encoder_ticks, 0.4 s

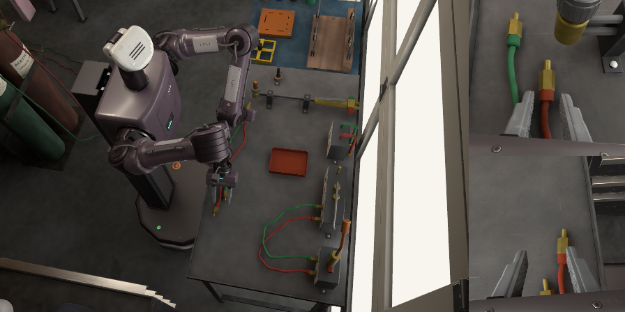R joints 118 -2 -137 122 -73 14 105, 334 -198 62, 3 -60 -80, -100 -4 0, 44. L joints 112 0 -145 119 -68 3 99, 350 233 18, 8 60 -80, 99 -12 0, 29. Torso joints 731. Base. Camera 581 -697 1493, -15 43 -89, 98 19 -7
3386,2030,493,3434,1221,2210,3239,44,3324,2045,395,3406,1271,2086,3180,29,731,0,0,2048

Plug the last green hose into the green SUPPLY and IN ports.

3397,2036,501,3442,1217,2217,3238,44,3358,2060,412,3432,1259,2103,3175,29,731,0,0,2048
